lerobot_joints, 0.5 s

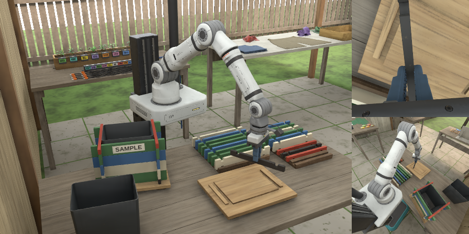R joints -6 50 89 0 41 -13, 659 64 140, 0 0 -100, 33 -94 0, 11. Torso joints 597. Base. Camera 1488 -856 880, -77 49 -41, 55 83 -3
{"j1.pos": -6.1, "j2.pos": 49.7, "j3.pos": 89.1, "j4.pos": 0.0, "j5.pos": 41.1, "j6.pos": -13.3, "grip.pos": 10, "t1.pos": 597.1, "forward.pos": 0.0, "left.pos": 0.0, "turn_left.pos": 0.0}

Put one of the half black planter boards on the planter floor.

{"j1.pos": 6.1, "j2.pos": 48.6, "j3.pos": 91.0, "j4.pos": -0.2, "j5.pos": 40.5, "j6.pos": -4.0, "grip.pos": 0, "t1.pos": 597.2, "forward.pos": -0.2, "left.pos": 0.0, "turn_left.pos": 0.0}
